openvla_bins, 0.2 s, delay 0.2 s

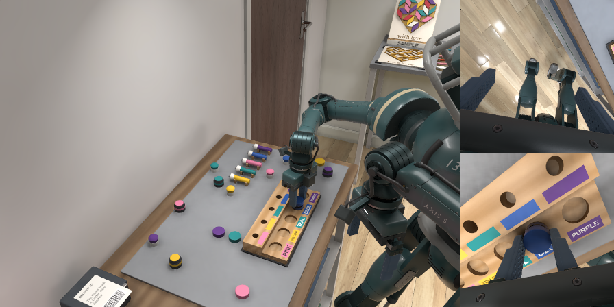R 208 141 1308, 2 83 56, 72 -40 56, 35. L 270 188 826, 3 83 56, -28 -53 80, 110. Base. Camera 913, -3 -83 -56

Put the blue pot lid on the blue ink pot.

129 133 132 128 128 128 1 128 128 128 128 128 128 255 128 128 128
